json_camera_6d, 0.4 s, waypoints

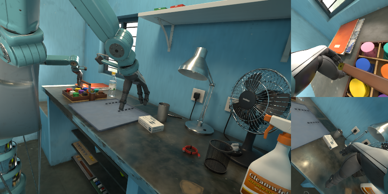R -46 25 550, -13 96 25, 60 -13 79, 96, tips 15 -12 123, 21 106 124, 4 106 125. L -568 -115 1274, -13 96 26, 19 28 -94, 24, tips 14 -27 124, 21 -67 125, 4 -66 125. Base. Camera 376, 13 -96 -25
{"right": {"position": [-0.046, 0.025, 0.550], "rotation": [-0.789, -0.257, 0.558, 0.600, -0.126, 0.790], "gripper": 0.096, "thumb": [0.015, -0.012, 0.123], "index": [0.021, 0.106, 0.124], "middle": [0.004, 0.106, 0.125]}, "left": {"position": [-0.568, -0.115, 1.274], "rotation": [0.974, 0.072, 0.215, 0.187, 0.279, -0.942], "gripper": 0.024, "thumb": [0.014, -0.027, 0.124], "index": [0.021, -0.067, 0.125], "middle": [0.004, -0.066, 0.125]}, "base": [0.000, 0.000, 0.000]}

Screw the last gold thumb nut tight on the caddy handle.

{"right": {"position": [-0.046, 0.025, 0.550], "rotation": [-0.789, -0.257, 0.558, 0.600, -0.127, 0.790], "gripper": 0.096, "thumb": [0.015, -0.012, 0.123], "index": [0.021, 0.106, 0.124], "middle": [0.004, 0.106, 0.125]}, "left": {"position": [-0.567, -0.115, 1.274], "rotation": [0.974, 0.077, 0.212, 0.183, 0.279, -0.943], "gripper": 0.007, "thumb": [0.015, -0.029, 0.124], "index": [0.021, -0.065, 0.126], "middle": [0.004, -0.066, 0.124]}, "base": [0.000, 0.000, 0.000]}
